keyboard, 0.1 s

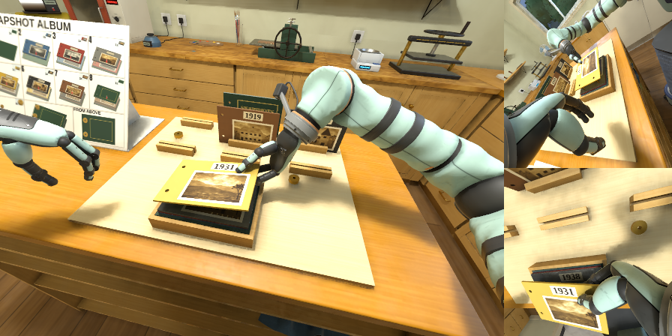R -5 246 267, -90 20 -39, 23 97 -1, 0, tips 12 33 103, 19 42 105, 4 43 104. L -281 234 229, 0 100 0, -91 0 -41, 36, tips 13 -15 104, 20 -63 105, 6 -64 105. Base. Head -10 23. Camera 336, 4 66 75, 100 -6 0

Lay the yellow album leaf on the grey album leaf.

R> f2 L> x1
